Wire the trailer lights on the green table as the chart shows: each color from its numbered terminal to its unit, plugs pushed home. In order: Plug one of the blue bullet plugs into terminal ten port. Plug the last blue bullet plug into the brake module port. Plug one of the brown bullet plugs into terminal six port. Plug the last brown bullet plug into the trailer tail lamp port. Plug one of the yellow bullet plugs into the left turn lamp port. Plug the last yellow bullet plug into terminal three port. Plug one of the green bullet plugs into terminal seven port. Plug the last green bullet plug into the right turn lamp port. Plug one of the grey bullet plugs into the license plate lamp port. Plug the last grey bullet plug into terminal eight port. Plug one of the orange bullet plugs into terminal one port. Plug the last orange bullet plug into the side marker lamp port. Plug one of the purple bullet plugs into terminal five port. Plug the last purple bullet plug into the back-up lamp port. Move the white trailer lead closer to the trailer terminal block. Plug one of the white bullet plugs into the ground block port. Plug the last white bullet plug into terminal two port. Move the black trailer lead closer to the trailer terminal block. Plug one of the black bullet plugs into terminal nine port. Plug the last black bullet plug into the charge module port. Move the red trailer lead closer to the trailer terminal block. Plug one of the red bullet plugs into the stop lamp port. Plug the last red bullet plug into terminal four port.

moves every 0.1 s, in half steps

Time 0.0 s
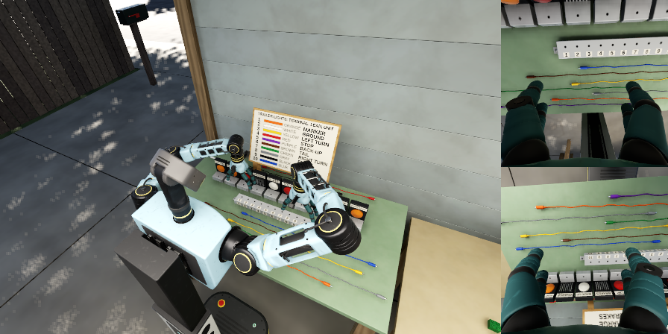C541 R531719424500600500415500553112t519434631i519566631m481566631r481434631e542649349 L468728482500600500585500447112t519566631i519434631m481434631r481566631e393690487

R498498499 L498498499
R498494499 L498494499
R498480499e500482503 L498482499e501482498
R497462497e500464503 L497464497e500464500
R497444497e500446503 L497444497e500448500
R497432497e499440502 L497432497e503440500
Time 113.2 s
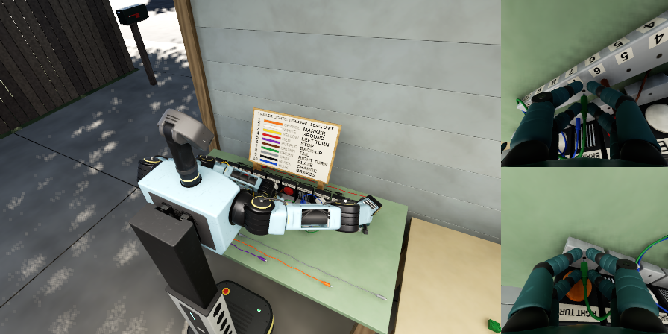C541 R604775446500595532400497509003t519490631i519510631m481511631r481488632e559679384 L513775473526595519453495588004t519510631i519490631m481489631r481511631e427700480

R496502502
R496504499
R496506499
R496506499m500474485r500528485
R496508499m500473485
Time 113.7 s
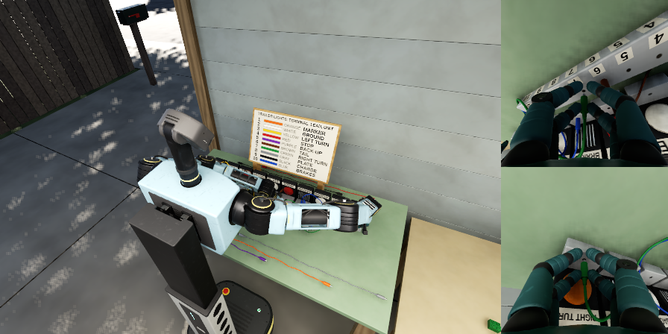C541 R604776446500595532401497509003t519490631i519510631m481511631r481489632e558680384 L513775473526595519453495588004t519510631i519490631m481489631r481511631e427700480

R496510499r500528484
R496510499
hold
Rr500529484
hold
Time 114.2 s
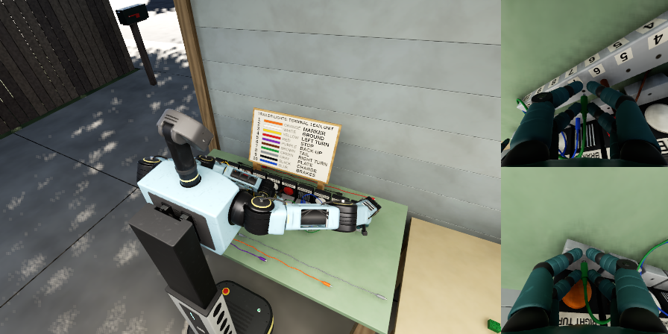C541 R604777446500595532401497510003t519490631i519510631m481511631r481489631e558681385 L513775473526595519453495588004t519510631i519490631m481489631r481511631e427700480

Rm500472484
Rr500529483
hold
R497504497
R497508497
R496510499m500471484r500530483
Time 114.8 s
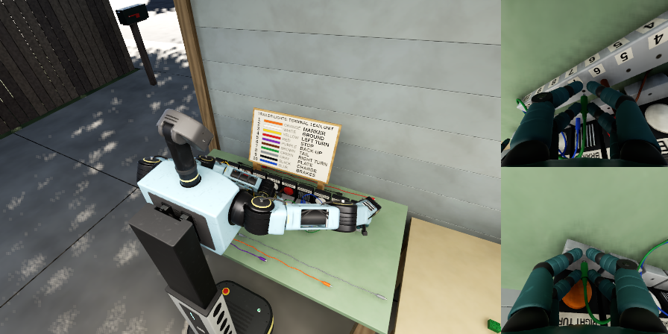C541 R604777446500595533401497510003t519490631i519510631m481511631r481489631e558681385 L513775473526595519453495588004t519510631i519490631m481489631r481511631e427700480

R496512499
R497512497m500471483
R497514497r500530482
R497514497
R496514499m500471483
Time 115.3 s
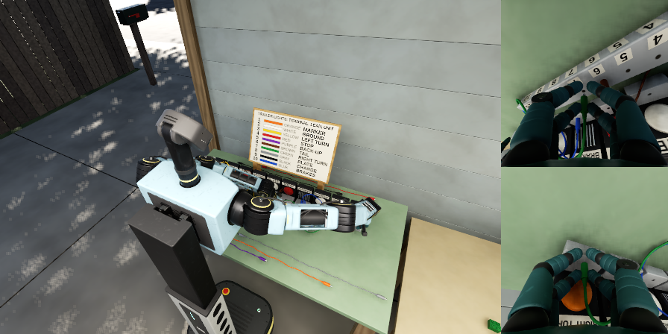C541 R604778446500594533401497510003t519490631i519510631m481511631r481489631e558682386 L512775473526595519453495588004t519510631i519490631m481489631r481511631e427700480

R496514499m500470483
Rr500531482
hold
hold
hold
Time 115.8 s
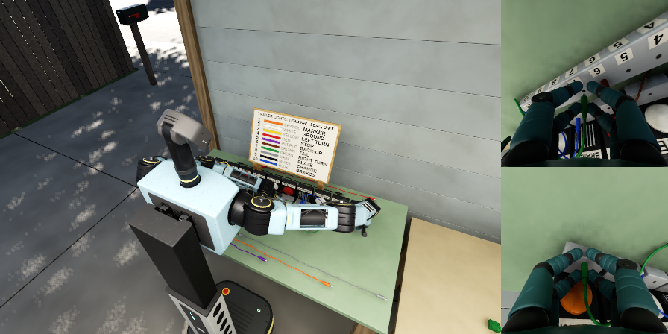C541 R604779446500594533401497510003t519490631i519510631m481511631r481489631e557683386 L513775473526595519453495588004t519510631i519490631m481489631r481511631e427700480

Rm500469482 L499502502
L500504500
L500506500
L500508500
Rr500532481 L499510502
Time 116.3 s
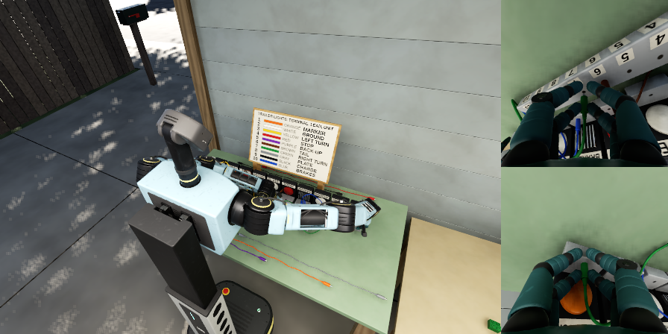C541 R604779446500594533401497510003t519490631i519510631m481511631r481489631e557683386 L513776473526595519453495588004t519510631i519490631m481489631r481511631e428700480

L499512502
Rm500468482 L498512499
L498512499
Rm500468481
hold
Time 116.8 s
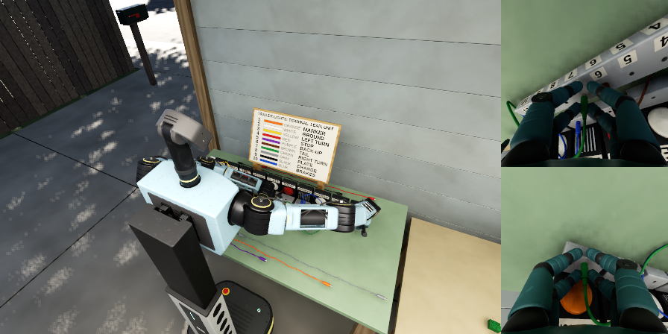C541 R604779446500594533401497510003t519490631i519510631m481511631r481489631e557683386 L513778473527594519453495588004t519510631i519490631m481489631r481511631e428701479

Rr500533481
Rm500467481
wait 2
Rm500467480r500533480 L499506502495500506500
L499508502493500512500
L497508503491500514500
Rr500534480 L497508500493500515500r500465476
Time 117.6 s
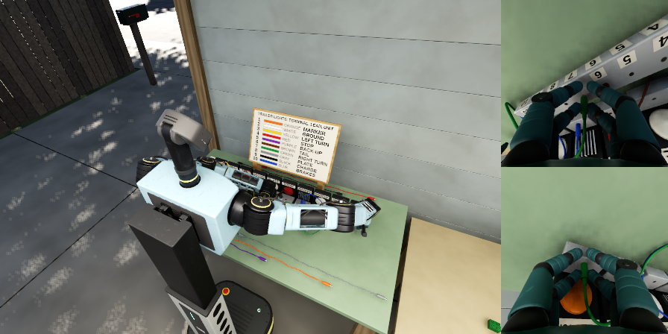C541 R604779446500594533401497510003t519490631i519510631m481511631r481489631e557683386 L513778473523596517454496588004t519510631i519490631m481489631r481511631e429701478

L496508502492500516500
Rm500466480r500534479 L496510502490500518500
L496512502
Rm500466479 L494516501495498509500
hold
